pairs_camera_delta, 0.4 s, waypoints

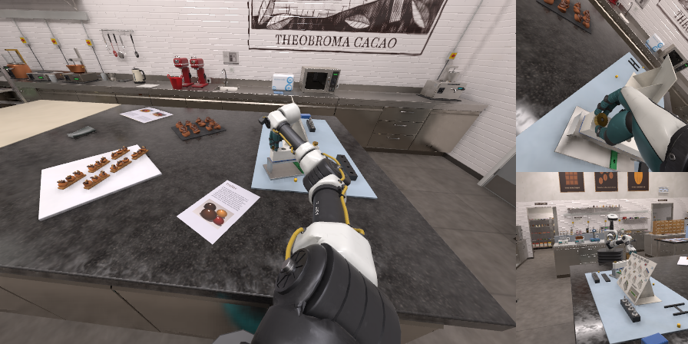R 81 -124 861, -3 81 59, -17 -58 80, 18, tips 10 30 124, 25 60 125, 6 65 125, -10 40 61, -21 39 55. Base. Head -58 34. Camera 563, 3 -81 -58

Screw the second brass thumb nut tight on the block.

position x=+1 y=+0 z=+0 rotation rx=-1.1 ry=+31.8 rz=+23.1 grip=-18 thumb thumb_x=+13 thumb_y=+31 thumb_z=-13 index index_x=-4 index_y=-16 index_z=-7 middle middle_x=+0 middle_y=-18 middle_z=-8 ring ring_x=+0 ring_y=+0 ring_z=-3 little little_x=+0 little_y=+1 little_z=-3 | base forward=+0 left=+0 turn_left=+0.0 | head pan=+0.5 tilt=+0.0
